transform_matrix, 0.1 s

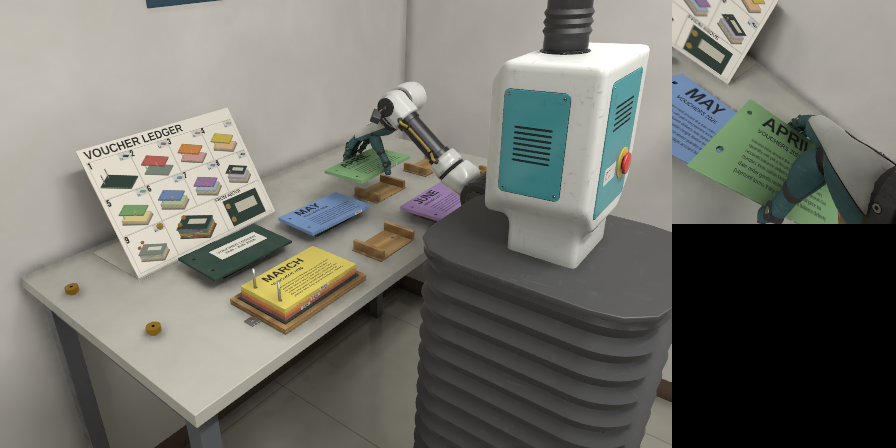R 569 -268 115, 2 3 -100, 100 0 2, 96, tips 15 -21 118, 21 115 119, 4 114 122, -13 114 118, -27 104 102. Base. Camera -280 838 651, 59 -67 -45, -76 -65 -2
matrix: 0.003 1.000 0.024 0.569 1.000 -0.004 0.027 -0.268 0.027 0.024 -0.999 0.115; gripper: 0.096; thumb: 0.015 -0.021 0.118; index: 0.021 0.115 0.119; middle: 0.004 0.114 0.122; ring: -0.013 0.114 0.118; little: -0.027 0.104 0.102
base: 0.000 0.000 0.000

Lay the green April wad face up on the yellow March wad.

matrix: 0.003 1.000 0.024 0.569 1.000 -0.004 0.025 -0.268 0.025 0.024 -0.999 0.116; thumb: 0.011 0.005 0.124; index: 0.021 0.096 0.125; middle: 0.005 0.102 0.124; ring: -0.012 0.104 0.121; little: -0.028 0.105 0.102
base: -0.014 0.035 0.000
